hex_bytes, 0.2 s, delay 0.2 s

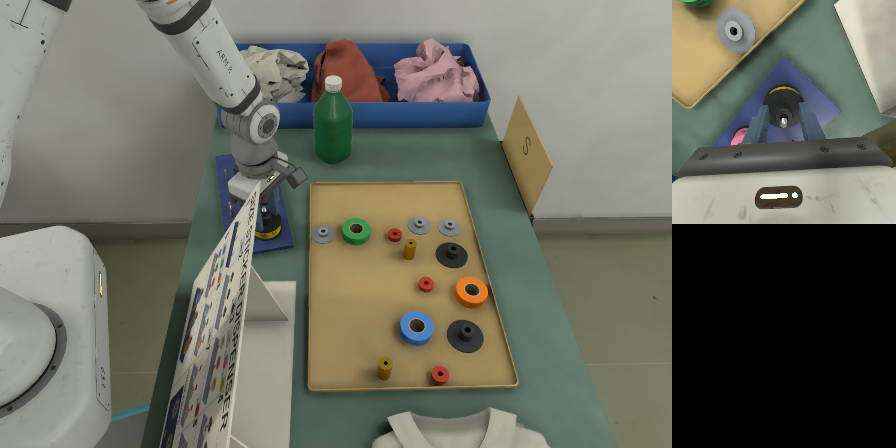R -124 672 614, 0 100 -1, -51 0 -86, 39. Base. Camera 720, 1 75 66, 100 -1 0

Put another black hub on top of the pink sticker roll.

8397EA68480280078FA55800800800
